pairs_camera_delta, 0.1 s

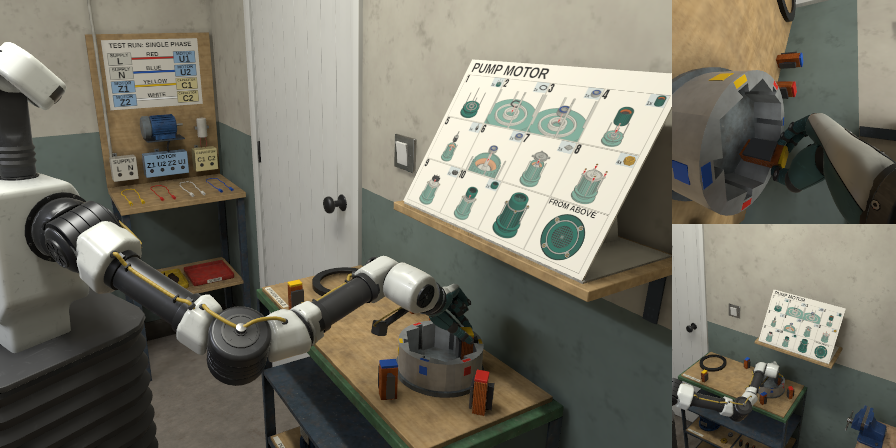R 261 220 1154, 71 67 22, 1 -32 95, 26, tips 15 26 124, 23 67 125, 6 67 125, -10 43 56, -22 42 51. Base. Camera 693, -1 -94 -33

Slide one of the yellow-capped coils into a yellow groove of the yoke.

position x=+0 y=+6 z=+3 rotation rx=+0.0 ry=+0.0 rz=-0.1 grip=-15 thumb thumb_x=+0 thumb_y=+19 thumb_z=-5 index index_x=-1 index_y=-10 index_z=-2 middle middle_x=+0 middle_y=-9 middle_z=-3 ring ring_x=+0 ring_y=+0 ring_z=+0 little little_x=+0 little_y=+0 little_z=+0 | base forward=+0 left=+0 turn_left=+0.0
